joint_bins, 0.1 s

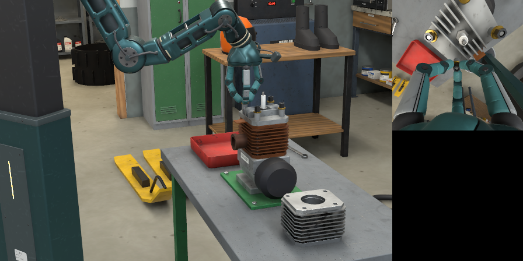R joints 57 19 100 21 -85 150, 356 -356 258, -1 0 -100, -92 39 1, 14, tips 0 -18 152, 11 6 152, -13 8 153. Torso joints 828. Base. Camera -1030 -1163 664, 78 55 -30, 57 -82 -3

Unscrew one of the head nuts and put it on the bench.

127 127 130 122 129 136 14 128 130 127 128 127 127 130 127 127 128 128 128 128
